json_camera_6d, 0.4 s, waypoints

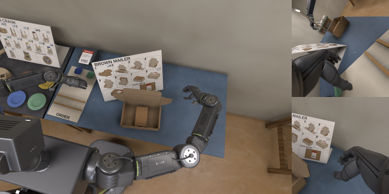R 229 -15 981, -51 25 82, 0 -96 29, 28, tips 13 19 104, 18 60 105, 4 60 105, -10 60 103, -23 62 92. L -438 -70 1093, 4 14 99, -98 -20 7, 72, tips 13 3 104, 18 -81 105, 3 -82 105, -10 -82 102, -23 -81 89. Base. Camera 1098, 1 -36 -93
{"right": {"position": [0.229, -0.015, 0.981], "rotation": [-0.860, -0.153, -0.487, 0.003, -0.956, 0.294], "gripper": 0.028, "thumb": [0.013, 0.019, 0.104], "index": [0.018, 0.060, 0.105], "middle": [0.004, 0.060, 0.105], "ring": [-0.010, 0.060, 0.103], "little": [-0.023, 0.062, 0.092]}, "left": {"position": [-0.438, -0.070, 1.093], "rotation": [-0.209, 0.969, -0.131, -0.977, -0.202, 0.068], "gripper": 0.072, "thumb": [0.013, 0.003, 0.104], "index": [0.018, -0.081, 0.105], "middle": [0.003, -0.082, 0.105], "ring": [-0.010, -0.082, 0.102], "little": [-0.023, -0.081, 0.089]}, "base": [0.000, 0.000, 0.000]}

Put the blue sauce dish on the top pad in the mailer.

{"right": {"position": [0.229, -0.015, 0.981], "rotation": [-0.860, -0.153, -0.488, 0.003, -0.956, 0.294], "gripper": 0.028, "thumb": [0.013, 0.020, 0.105], "index": [0.018, 0.060, 0.105], "middle": [0.003, 0.060, 0.105], "ring": [-0.010, 0.060, 0.103], "little": [-0.023, 0.062, 0.092]}, "left": {"position": [-0.496, -0.192, 1.151], "rotation": [-0.237, 0.968, -0.084, -0.970, -0.231, 0.075], "gripper": 0.073, "thumb": [0.012, 0.003, 0.104], "index": [0.018, -0.081, 0.105], "middle": [0.003, -0.082, 0.105], "ring": [-0.010, -0.082, 0.102], "little": [-0.023, -0.082, 0.089]}, "base": [0.000, 0.000, 0.000]}
